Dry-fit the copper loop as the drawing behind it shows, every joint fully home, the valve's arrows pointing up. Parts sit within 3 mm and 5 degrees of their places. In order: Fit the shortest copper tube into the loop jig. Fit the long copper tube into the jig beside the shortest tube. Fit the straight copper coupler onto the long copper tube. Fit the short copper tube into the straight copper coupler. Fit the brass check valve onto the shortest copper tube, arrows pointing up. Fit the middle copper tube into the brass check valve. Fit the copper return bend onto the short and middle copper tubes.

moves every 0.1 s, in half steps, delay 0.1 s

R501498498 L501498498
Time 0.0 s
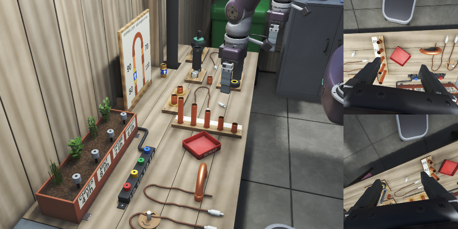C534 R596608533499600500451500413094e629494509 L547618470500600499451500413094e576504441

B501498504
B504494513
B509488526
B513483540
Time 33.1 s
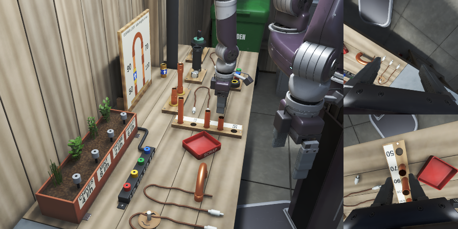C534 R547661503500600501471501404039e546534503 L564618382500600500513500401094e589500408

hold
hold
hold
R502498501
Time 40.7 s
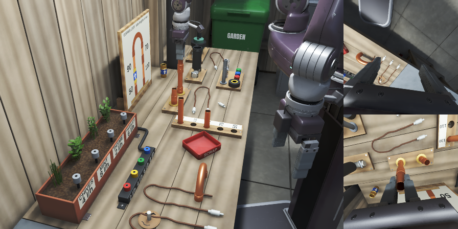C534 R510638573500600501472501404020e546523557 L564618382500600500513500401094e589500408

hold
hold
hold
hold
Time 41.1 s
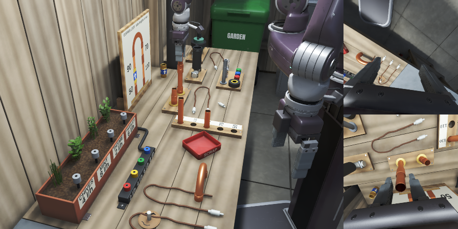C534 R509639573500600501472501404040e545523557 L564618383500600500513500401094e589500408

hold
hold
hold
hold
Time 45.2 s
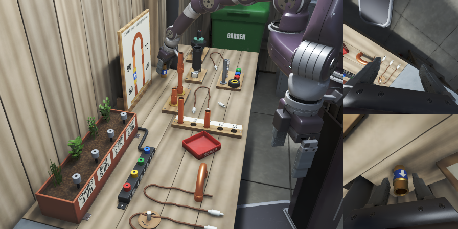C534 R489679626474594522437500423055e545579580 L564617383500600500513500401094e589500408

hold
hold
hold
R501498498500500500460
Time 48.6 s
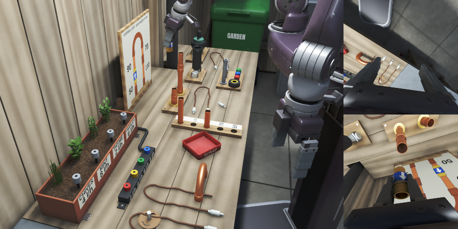C534 R497622579468594514463502407033e554513554 L564617383500600500513500401094e589500408

R510474446498492499500
R508492456497494501500
R507504462497494501500
R509528458500492500500
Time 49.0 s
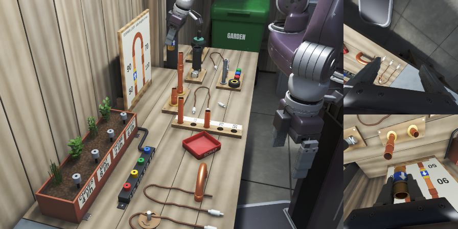C534 R498620570467594512468501405033e556509549 L564618382500600500513500401094e589500408

R509552452500490500500
R510574446499488502500
R512584442499486502500
R512582442500488500500
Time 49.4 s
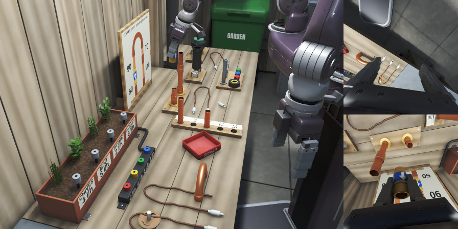C534 R500632560467594509475501403033e551515547 L564618382500600500513500401094e589500408

R512570446498490499500e457548479 Le502500501
R509550458498492499500e476526490 Le495498496
R507528473499494502500e481522488 Le497496497
R504510486e494510493
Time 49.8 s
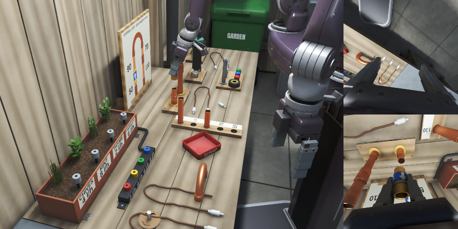C534 R501646550466594507482500402033e543525543 L564617382500600500513500401094e589499408

R504502495e499504497
hold
hold
hold
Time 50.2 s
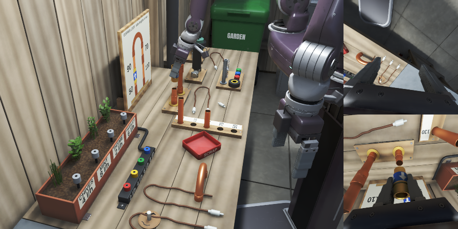C534 R501646550466594506482500402033e543526542 L564617382500600500513500401094e589500408

hold
R501498503
R501498503
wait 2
R501508498
R501520498
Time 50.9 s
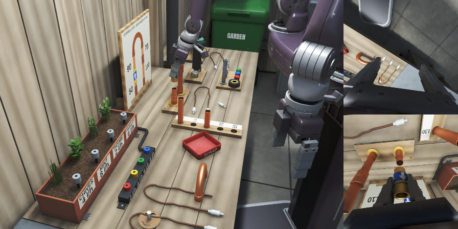C534 R501647550466594507482500402033e542527542 L564617382500600500513500401094e589500408

R501532498
R501536498
R503534499
R502526501
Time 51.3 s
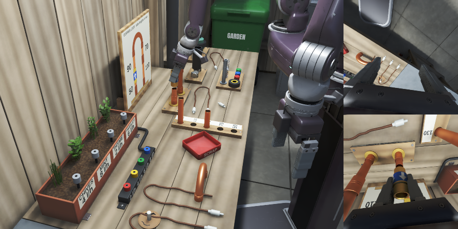C534 R501654549466594506482500402033e539533542 L564618382500600500513500401094e589500408

R502522501
R502520501
R502518501
R502516501
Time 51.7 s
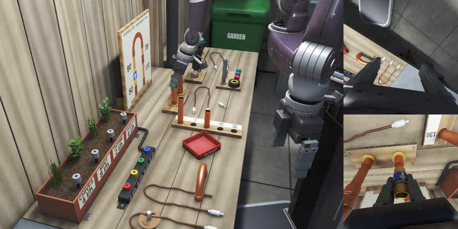C534 R501659549466594506482500402033e537538543 L564617382500600500513500401094e589500408

R502508501
hold
hold
hold
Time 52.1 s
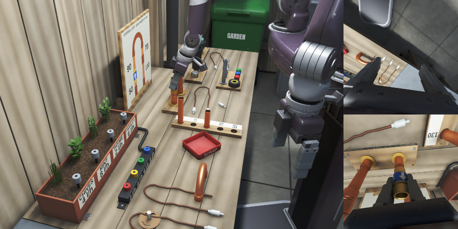C534 R501660549466594507482500402033e537538543 L564618382500600500513500401094e589500408

R503506499500500500519
hold
R502504501
hold
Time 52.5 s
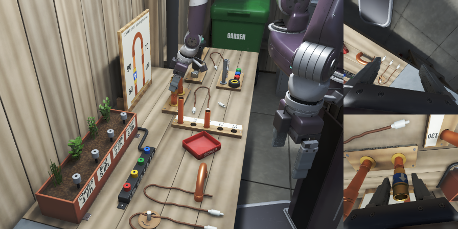C534 R501661549466594507482500402052e537539543 L564618382500600500513500401094e589500408

hold
hold
hold
hold
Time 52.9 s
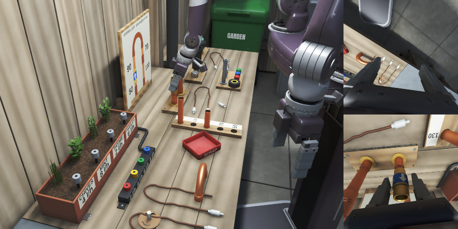C534 R501661549466594507482500402052e537539543 L564617382500600500513500401094e589500408

R502486501
R502472501
R502454501
R502440501
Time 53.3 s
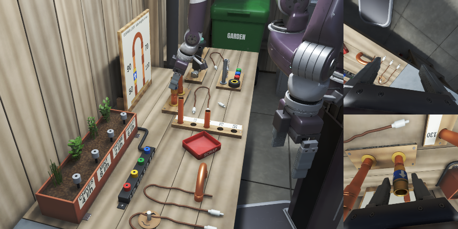C534 R501658549466594507482500402052e538537543 L564618382500600500513500401094e589500408

R503436499499500497500
R505442498497502492500
R508460492
R513478484496502494497
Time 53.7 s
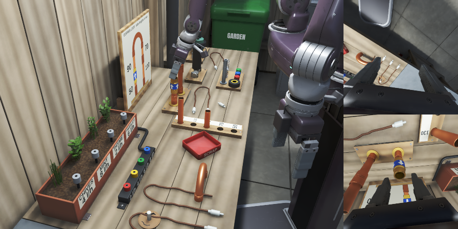C534 R502645549469595506481500402052e543524542 L564618382500600500513500401094e589500408

R527492466495502491500
R542500446494502489500
R554510429493504486500
R563522418492504483496
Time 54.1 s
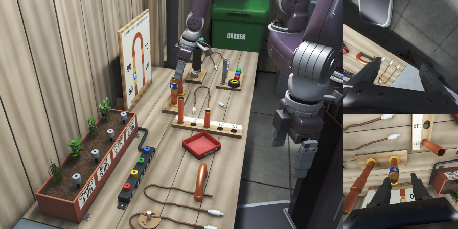C534 R509645539476597502479497402049e544522536 L564617383500600500513500401094e589500408

R566528415492504483500
R566530415494504482497
R567530413497506481500
R566530415499506482500
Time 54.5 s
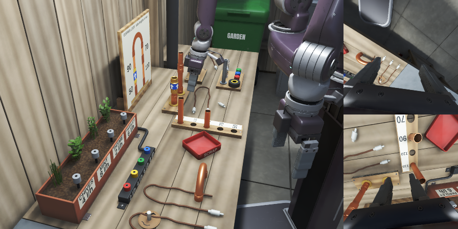C534 R523651521488599499475496403042e543525524 L564618382500600500513500401094e589500408

R560528421499504482500
R550524432500504485500
R536516450500504489500
R521508470500502494497
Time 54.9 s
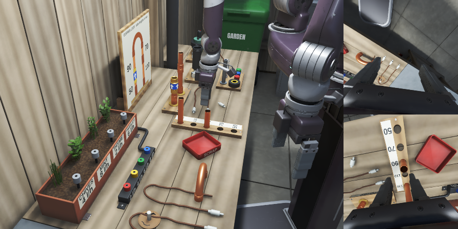C534 R534657507498600500472500404042e543530510 L564618382500600500513500401094e589500408

R510504487499500497497
hold
R500498500500500500500
hold
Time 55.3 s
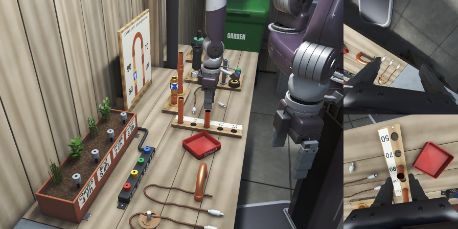C534 R535657505500600500471500404039e543530508 L564618382500600500513500401094e589500408

hold
hold
hold
R501510503
R501524503
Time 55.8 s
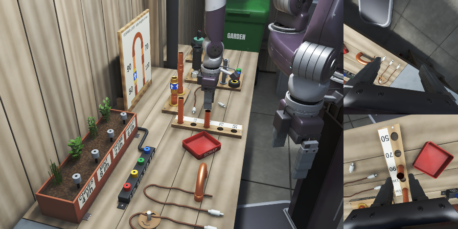C534 R535657505500600500471500404039e543530508 L564618382500600500513500401094e589500408

R500542504
R498554504
R498548504
R501532503
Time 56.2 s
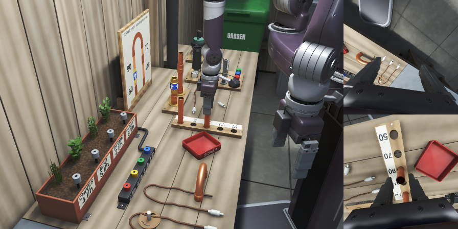C534 R534667506500600501471501404039e541541508 L564618382500600500513500401094e589500408

R501516503
R502508501
hold
hold
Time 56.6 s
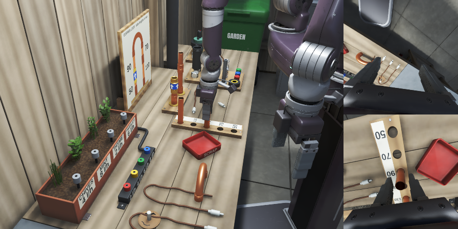C534 R534671506500600500471500404039e541544508 L564618382500600500513500401094e589500408

hold
R501498503500500500461
hold
hold
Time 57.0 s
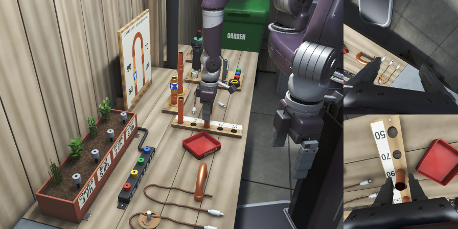C534 R534670506500600501471500404025e541543508 L564618382500600500513500401094e589500408

hold
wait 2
R502486501
R502472501
R500456504
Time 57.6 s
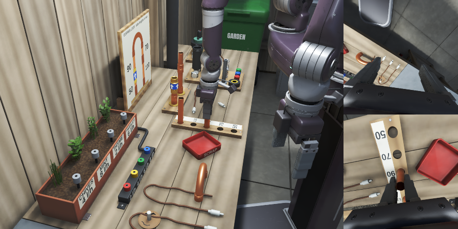C534 R534669506500600500471500404021e541541508 L564618382500600500513500401094e589500408

R495446511
R481442529e485444526 Le502500501
R470442546
R467448551
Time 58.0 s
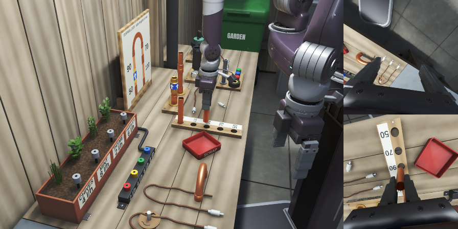C534 R531658509500600500471500404021e540529513 L564618382500600500513500401094e589500408

R470454550500500500500
R473458549
R463448556
R457436565
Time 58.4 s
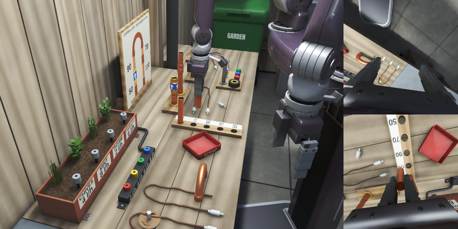C534 R524648519500600500472500404021e540521523 L564618382500600500513500401094e589500408

R451430570
R449428574
R447428573
R449430570
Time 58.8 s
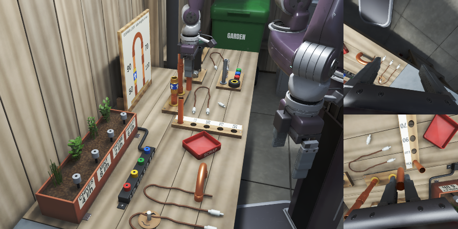C534 R514634534500600500472500404021e545512534 L564618382500600500513500401094e589500408

R454444563
R458458558
R470482546
R481502529
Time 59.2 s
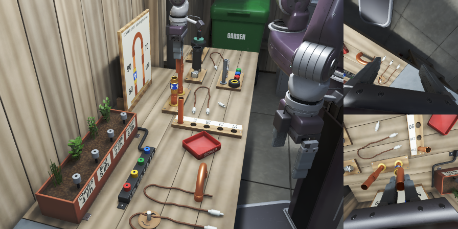C534 R504623546500600500472500404021e546511541 L564618382500600500513500401094e589500408

R489508515
R498504506
hold
hold
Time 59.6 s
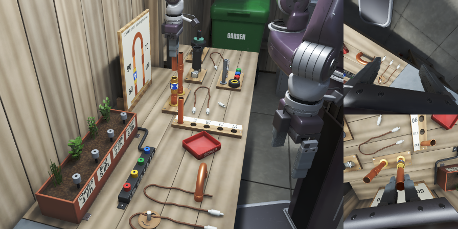C534 R502625549500600500472500404021e545512542 L564618383500600500513500401094e589500408

hold
hold
R502508501
R502520501
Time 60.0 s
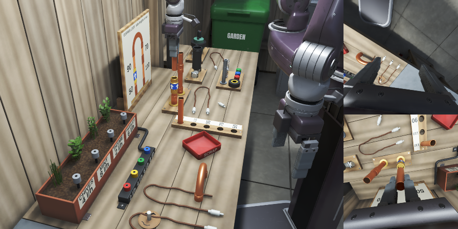C534 R502625549500600500472500404021e545513542 L564618382500600500513500401094e589500408

R500532500
R500538500
R502534501
R504528500
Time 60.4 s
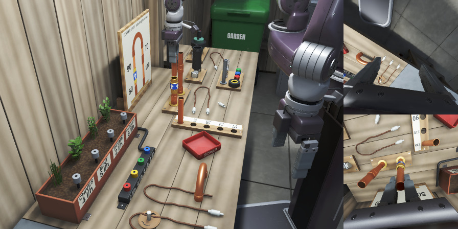C534 R502633549500600500472500404021e541518542 L564618382500600500513500401094e589500408

R504522500
R502520501
R502520501
R502516501
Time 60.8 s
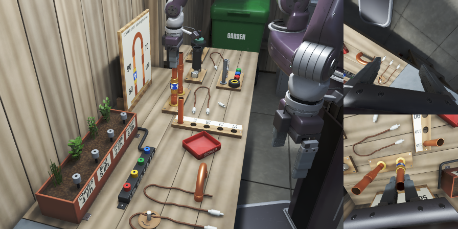C534 R502637549500600500472500404021e539521543 L564618382500600500513500401094e589500408

R502510501
hold
hold
hold
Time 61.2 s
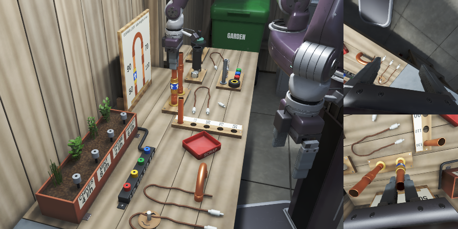C534 R502638549499600500472500404021e539522543 L564618382500600500513500401094e589500408

R502504501500500500519
hold
hold
hold
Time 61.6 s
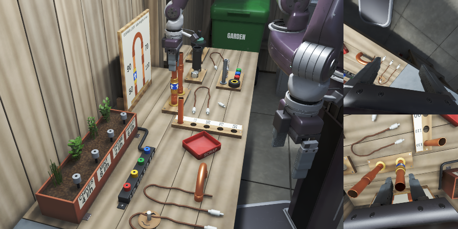C534 R502639549500600500472500404040e539522543 L564618382500600500513500401094e589500408

hold
hold
hold
hold
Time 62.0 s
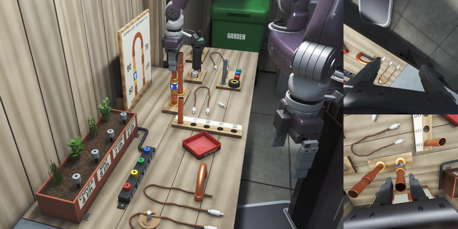C534 R502639549500600500472500404040e539522543 L564617382500600500513500401094e589500408

R502486501
R502470501
R502448501500504500500
R502436496500510500500
R506448481500514500500
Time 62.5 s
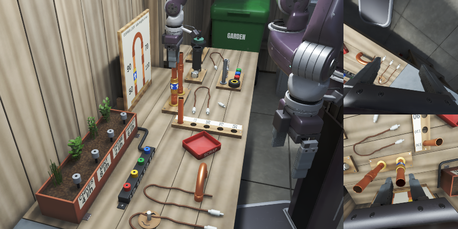C534 R502631549500600500470500405040e543515542 L564618383500600500513500401094e589500408

R510470461500518500500
R514492432501526498500
R517506409501532498503
R518516395500536500500
